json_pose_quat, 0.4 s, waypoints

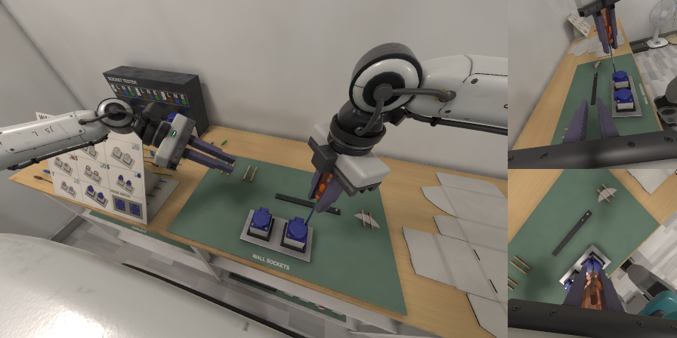R 387 -50 214, 0 0 -100, -83 -56 0, 25. L 430 187 216, 26 -79 -55, -96 -18 -19, 20. Base. Camera 144 25 546, 64 21 -74, 31 -95 0
{"right": {"position": [0.387, -0.050, 0.214], "rotation": [0.001, -0.883, 0.469, 0.001], "gripper": 0.025}, "left": {"position": [0.430, 0.187, 0.216], "rotation": [0.233, 0.649, -0.594, 0.413], "gripper": 0.020}, "base": [0.000, 0.000, 0.000]}

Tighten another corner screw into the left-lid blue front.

{"right": {"position": [0.387, -0.050, 0.221], "rotation": [0.003, -0.877, 0.481, 0.003], "gripper": 0.000}, "left": {"position": [0.431, 0.187, 0.215], "rotation": [0.233, 0.650, -0.594, 0.413]}}
